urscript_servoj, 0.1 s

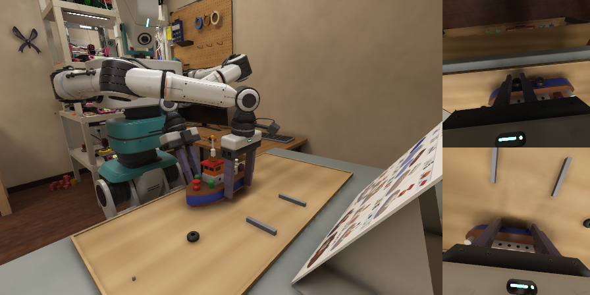R joints 93 -2 -106 53 -73 82 51, 527 13 861, -9 0 -100, 3 -100 0, 84. L joints 100 2 -111 117 -112 79 -59, 372 -24 856, 41 1 -91, -3 100 0, 25. Torso joints 337. Base. Camera 890 -450 1161, -65 70 -29, 74 67 -3
servoj([1.6208, -0.0330, -1.8522, 0.9205, -1.2792, 1.4351, 0.8830]) # right
rq_move(87) # right
servoj([1.7445, 0.0432, -1.9376, 2.0455, -1.9633, 1.3706, -1.0277]) # left
rq_move(206) # left
set_torso([0.337])
set_base([0.000, 0.000, 0.0000])

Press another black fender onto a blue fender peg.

servoj([1.6202, -0.0355, -1.8514, 0.9172, -1.2768, 1.4397, 0.8821]) # right
servoj([1.7427, 0.0536, -1.9416, 2.0214, -1.9624, 1.3553, -1.0597]) # left
rq_move(255) # left
